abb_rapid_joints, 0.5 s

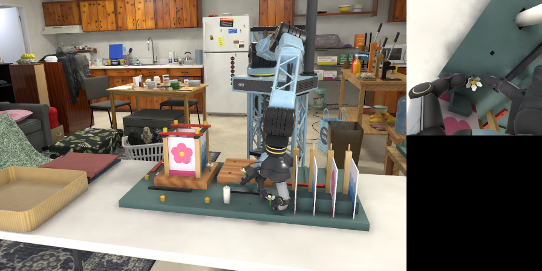R joints -45 77 -24 50 22 64 142, 775 483 33, -7 -12 -99, -43 -89 14, 33, tips 0 -29 158, 30 125 157, 0 27 160, -30 122 160. Torso joints 607. Base. Camera 1642 988 542, -71 -64 -27, -66 75 -3
MoveAbsJ [-44.8,77.0,-24.1,49.7,22.5,64.1,141.9], vmax, fine, tool0;
g_MoveTo 33.5;
Set_thumb [0.0,-29.4,157.8];
Set_index [30.3,124.7,156.9];
Set_middle [0.0,27.4,159.9];
Set_ring [-30.3,121.5,159.9];
Set_torso [607.3];
Set_base [0.0,0.0,0.0];

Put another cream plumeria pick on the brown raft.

g_MoveTo 19.6;
Set_thumb [0.0,-23.6,158.1];
Set_index [30.3,124.6,157.0];
Set_middle [0.0,18.1,159.9];
Set_ring [-30.3,124.5,157.0];
Set_base [0.1,0.0,0.0];
